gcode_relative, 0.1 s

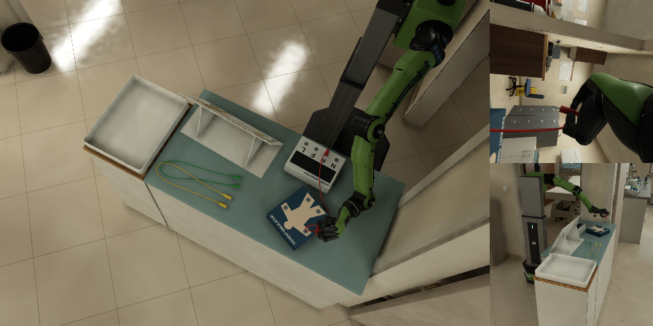R -8 -827 1006, -81 -50 -29, 37 -84 40, 1, tips 19 34 106, 18 57 108, 6 44 65, -10 42 57. Base. Camera -117 -1302 2526, -15 36 -92, 90 44 3

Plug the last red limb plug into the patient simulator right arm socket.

G91 G1 X0.3 Y-0.2 Z-11.0 A0.0 B0.0 C0.0 S0.5
